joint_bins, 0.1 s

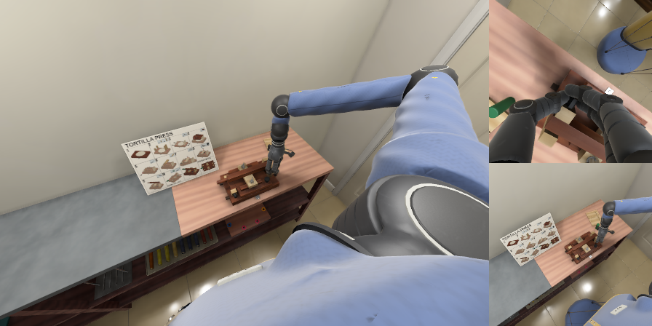R joints 90 72 -108 122 -78 -6 22, 525 -468 1003, -9 0 -100, -44 90 4, 2, tips 0 -14 175, 15 -1 172, -15 22 180. Torso joints 889. Base. Head -30 49. Camera 123 -48 1701, 57 -32 -75, -50 -87 0

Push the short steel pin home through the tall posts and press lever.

128 128 128 128 128 128 128 29 128 124 129 128 138 131 128 131 128 128 128 128 128 128 128
